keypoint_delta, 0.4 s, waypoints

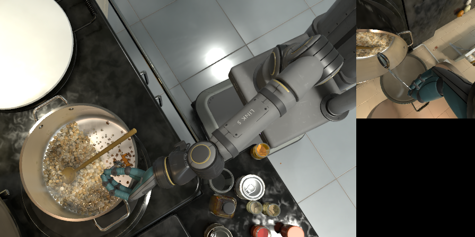R -149 825 32, -94 8 34, -29 37 -88, 0, tips 14 35 104, 19 45 105, 5 44 105. Camera 1209, 0 98 18, 100 0 0

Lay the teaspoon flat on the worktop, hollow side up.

R659520517484489456492500461t501519492i498488494m499493496
